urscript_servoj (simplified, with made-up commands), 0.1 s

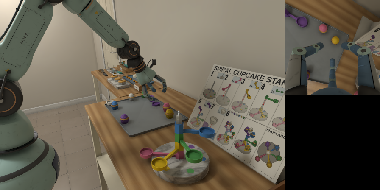R joints -6 24 109 -11 12 113, 586 54 1024, 50 2 -87, -10 -99 -8, 55, tips 0 -36 146, 31 18 147, -31 18 147. Torso joints 314. Base. Camera 140 -759 1344, 39 86 -33, 90 -44 -8
servoj([-0.1055, 0.4205, 1.9065, -0.1944, 0.2143, 1.9732])
rq_move(156)
set_thumb([0.000, -0.036, 0.146])
set_index([0.031, 0.018, 0.147])
set_middle([-0.031, 0.018, 0.147])
set_torso([0.314])
set_base([0.000, 0.000, 0.0000])

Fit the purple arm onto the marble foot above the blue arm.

servoj([-0.1939, 0.5138, 1.7590, -0.1410, 0.3272, 2.0056])
set_thumb([0.000, -0.035, 0.146])
set_index([0.030, 0.017, 0.147])
set_middle([-0.031, 0.018, 0.146])
